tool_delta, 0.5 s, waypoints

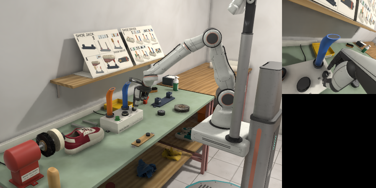R -40 652 1667, -25 97 -2, -12 -1 99, 22, tips 22 37 177, 21 96 179, 9 63 101, -14 57 93, -31 56 84. Base. Camera 762, 0 32 95, 100 0 0

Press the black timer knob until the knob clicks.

R503477497509500503499t501500500i500499500m500499504r500500500l501500501 B500500500
